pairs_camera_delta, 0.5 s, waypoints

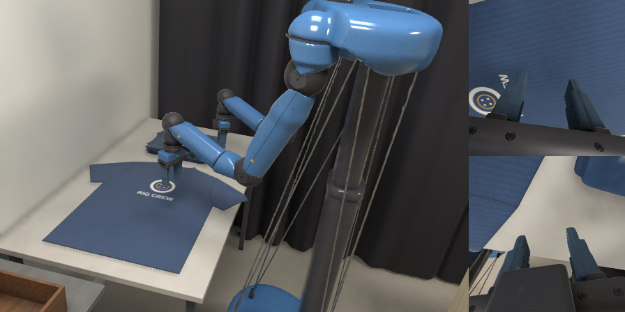R -61 -60 1855, -10 89 45, -17 -46 87, 50. L -231 85 1463, -10 89 45, -58 32 -75, 50. Base. Camera 945, 10 -89 -45

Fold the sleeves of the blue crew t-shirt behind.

R: position x=-40 y=+58 z=-3 rotation rx=+3.3 ry=-29.2 rz=-14.7 | L: position x=-21 y=+113 z=-73 rotation rx=-3.2 ry=+28.7 rz=+14.9 | base forward=+0 left=+0 turn_left=+0.0
